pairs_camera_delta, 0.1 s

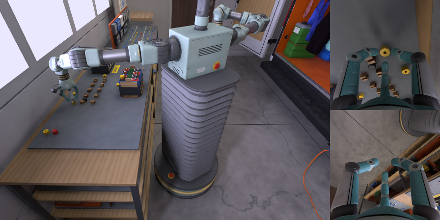R 388 -508 1396, -1 77 64, -98 11 -15, 34, tips 0 -25 146, 22 12 147, -22 12 147. L -595 -73 1138, -1 77 64, -99 7 -10, 36, tips 0 25 146, 22 -13 147, -23 -13 147. Base. Camera 729, 1 -77 -64

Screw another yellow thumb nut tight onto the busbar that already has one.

R: position x=+0 y=+0 z=+0 grip=+1 thumb thumb_x=+0 thumb_y=+0 thumb_z=+0 index index_x=+0 index_y=+1 index_z=+0 middle middle_x=-1 middle_y=+0 middle_z=+0 | L: position x=+1 y=+15 z=+12 rotation rx=+0.1 ry=-0.1 rz=+0.0 grip=+1 thumb thumb_x=+0 thumb_y=+0 thumb_z=+0 index index_x=+0 index_y=+0 index_z=+0 middle middle_x=+0 middle_y=+0 middle_z=+0 | base forward=+0 left=+0 turn_left=+0.0
